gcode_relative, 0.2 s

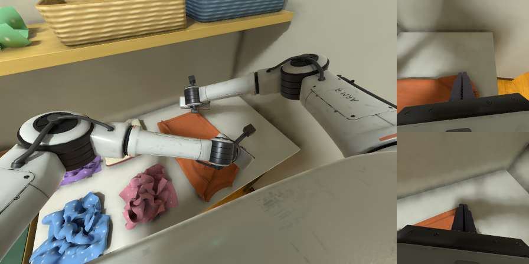R 658 -202 826, 60 -24 -76, -38 -93 0, 2. L 342 -289 834, 26 -62 -74, -92 -39 0, 2. Base. Head -20 52. Camera 140 -26 1312, 58 -21 -79, -34 -94 0

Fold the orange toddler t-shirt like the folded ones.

T1 G91 G1 X0.9 Y-0.8 Z-0.9 A0.0 B0.0 C0.0 S1.9
T2 G91 G1 X-0.2 Y-0.7 Z-1.3 A0.0 B0.0 C0.0 S1.7
